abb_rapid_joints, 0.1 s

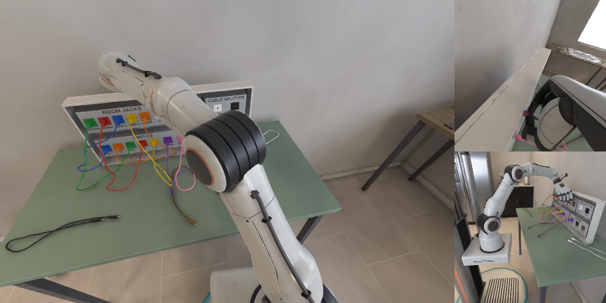R joints -38 31 65 -75 107 95, 685 277 228, 35 6 -93, 17 -99 0, 0, tips 24 52 154, 26 78 157, 9 64 89, -14 62 79, -32 60 72. Torso joints 390. Base. Camera 22 150 660, 71 -7 -70, -10 -100 0
MoveAbsJ [-38.2,30.6,64.8,-75.5,106.6,94.6], vmax, fine, tool0;
g_MoveTo 0.0;
Set_thumb [24.0,52.5,154.4];
Set_index [26.0,78.2,156.9];
Set_middle [9.3,64.0,89.0];
Set_ring [-14.2,61.5,78.7];
Set_little [-31.5,59.7,71.6];
Set_torso [390.2];
Set_base [0.0,0.0,0.0];

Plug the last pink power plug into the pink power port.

MoveAbsJ [-38.1,30.9,64.2,-75.5,106.5,94.2], vmax, fine, tool0;
Set_thumb [30.5,77.7,139.3];
Set_index [31.1,54.6,140.3];
Set_middle [9.3,63.9,89.1];
Set_ring [-14.3,62.2,78.4];
Set_little [-31.0,59.7,71.8];
